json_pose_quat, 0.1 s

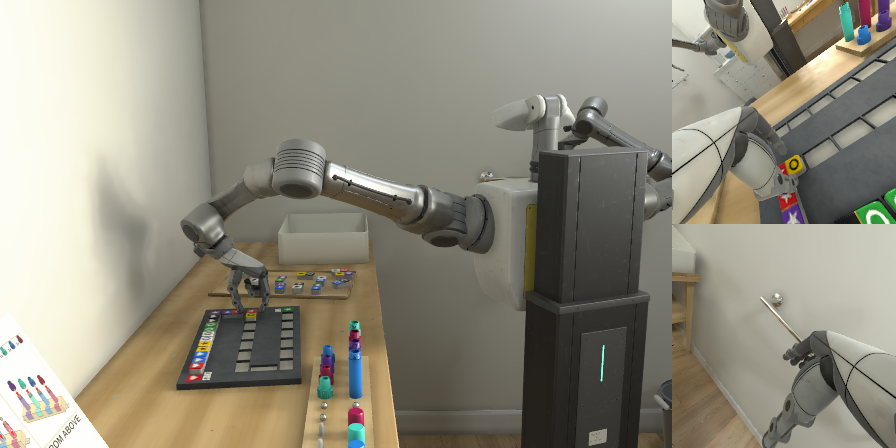R 547 -423 1061, 0 0 -100, 100 0 0, 104, tips 9 -10 133, 25 112 135, 7 113 135, -11 113 131. L 252 668 841, 0 0 -100, 24 97 0, 20, tips 14 -26 134, 16 -76 135, 7 -47 80, -11 -43 71. Base. Camera -1227 911 1349, 93 -29 -20, -30 -95 -2
{"right": {"position": [0.547, -0.423, 1.061], "rotation": [0.001, -0.707, -0.707, 0.001], "gripper": 0.104, "thumb": [0.009, -0.010, 0.133], "index": [0.025, 0.112, 0.135], "middle": [0.007, 0.113, 0.135], "ring": [-0.011, 0.113, 0.131]}, "left": {"position": [0.252, 0.668, 0.841], "rotation": [0.000, -0.119, -0.993, -0.001], "gripper": 0.020, "thumb": [0.014, -0.026, 0.134], "index": [0.016, -0.076, 0.135], "middle": [0.007, -0.047, 0.080], "ring": [-0.011, -0.043, 0.071]}, "base": [0.000, 0.000, 0.000]}

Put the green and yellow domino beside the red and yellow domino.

{"right": {"rotation": [0.001, -0.707, -0.707, 0.000]}, "left": {"position": [0.268, 0.666, 0.857], "rotation": [0.001, -0.088, -0.996, 0.000], "gripper": 0.019, "thumb": [0.014, -0.025, 0.134]}}
